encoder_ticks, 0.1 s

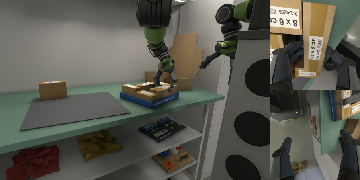R joints 2 -49 138 -1 -109 -2, 174 -225 179, 34 0 -94, 94 0 34, 126, tips 0 -75 146, 12 74 147, -12 74 147. L joints -41 19 62 34 -103 58, 384 -121 74, 0 -1 -100, -96 -27 0, 55, tips 0 36 145, 12 -36 146, -12 -36 146. Torso joints 840. Base. Camera -221 439 277, 82 -51 -27, -52 -85 4
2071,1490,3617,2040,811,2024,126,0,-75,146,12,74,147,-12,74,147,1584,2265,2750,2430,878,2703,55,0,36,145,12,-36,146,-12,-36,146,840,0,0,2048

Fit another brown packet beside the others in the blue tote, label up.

2071,1490,3617,2039,811,2024,126,0,-75,146,12,74,147,-12,74,147,1581,2273,2709,2427,909,2687,40,0,29,145,12,-31,146,-12,-30,146,840,0,0,2048
